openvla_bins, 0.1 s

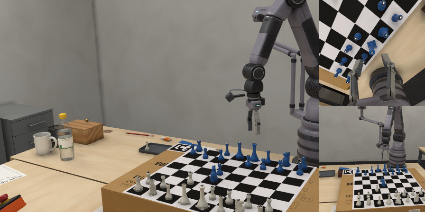R 330 79 1378, 5 97 23, -28 -21 94, 42. Camera 636, -5 -97 -23

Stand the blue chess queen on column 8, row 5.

129 132 129 128 126 128 116
